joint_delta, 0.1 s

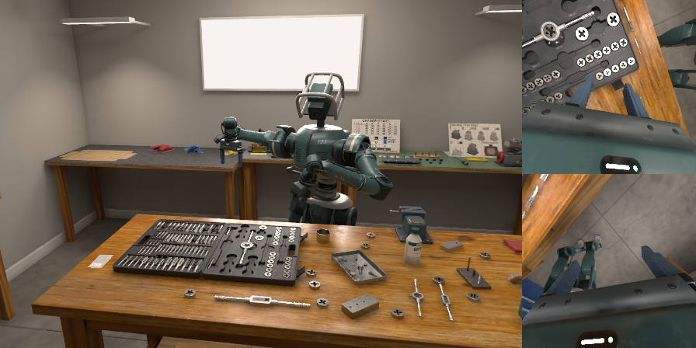R joints 136 88 -111 126 107 -109 41, 301 -368 241, 0 1 -100, 0 -100 -1, 110. L joints 71 40 -55 94 93 -98 133, 482 147 180, -5 -37 -93, -99 15 0, 54. Torso joints 453. Base. Camera 1715 897 756, -76 -58 -29, -60 80 -1

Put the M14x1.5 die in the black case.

R500500500500500500501500 L455612539588522524557500
